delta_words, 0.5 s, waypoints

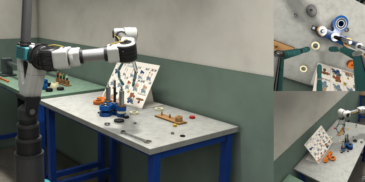R -35 458 2395, 0 100 0, -49 0 87, 65, tips 0 -39 200, 34 20 199, -34 19 199. Base. Camera 644, 0 21 98, 100 -1 0

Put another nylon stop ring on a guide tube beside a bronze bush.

R right 27 down 167 near 1 ccw 7 open 1t500500500i500500500m500500500 B500500500
